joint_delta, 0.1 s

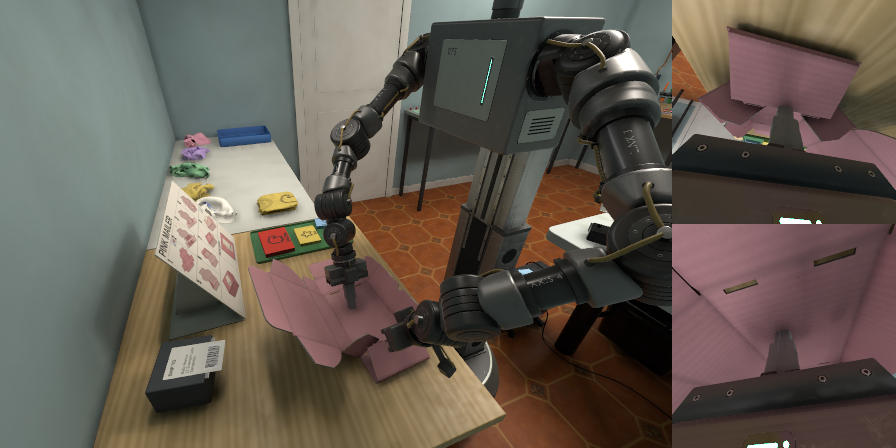R joints 55 -9 -101 45 -42 -4 46, 475 120 18, -1 42 -91, -100 -4 0, 0. L joints 46 53 -83 85 -41 9 27, 444 290 71, 4 -58 -82, 100 8 0, 0. Torso joints 904. Base. Camera 729 685 667, -29 -80 -53, -94 35 0

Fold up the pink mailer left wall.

R495491495477503510493500 L503489499506494477513500 B500500500
